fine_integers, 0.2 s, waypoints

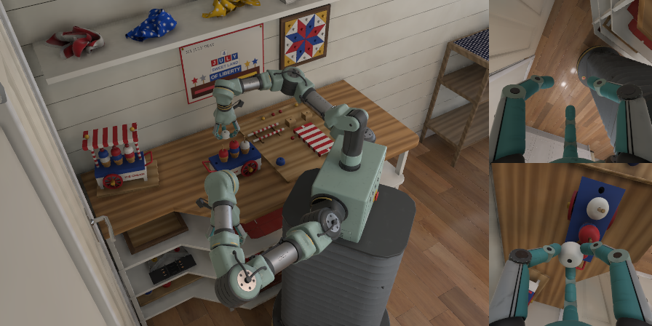R 592 -187 211, 10 -8 -99, -62 77 -12, 35, tips 0 -25 145, 22 13 145, -23 13 145. L 304 337 278, 0 0 -100, 42 -91 0, 60, tips 0 38 147, 33 -18 146, -33 -19 147. Base. Camera -163 1065 1395, 35 -64 -68, -90 -44 -4
59250,-18688,21129,-10266,28909,-1613,3508,0,-2491,14547,2215,1290,14533,-2252,1312,14539,30395,33746,27791,30640,6828,14,5964,0,3802,14675,3285,-1842,14621,-3264,-1902,14665,0,0,0

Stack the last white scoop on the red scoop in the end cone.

58830,-15083,21444,-10332,28886,-1497,2126,0,-1449,14130,888,507,13928,-883,478,13915,30391,33737,27795,30713,6671,-15,5978,0,3826,14602,3333,-1907,14696,-3262,-1897,14697,-14,-9,-7
